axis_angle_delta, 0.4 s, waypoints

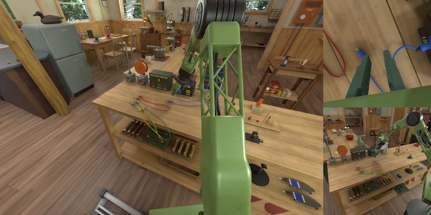R 904 2 937, 25 28 -93, 76 -65 1, 26. Base. Head -6 38. Camera 26 186 1502, 78 -8 -62, -10 -100 0

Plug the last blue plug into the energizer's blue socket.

position: -3.0 2.3 -2.1; rotation: 0.00 0.01 1.00 28.8
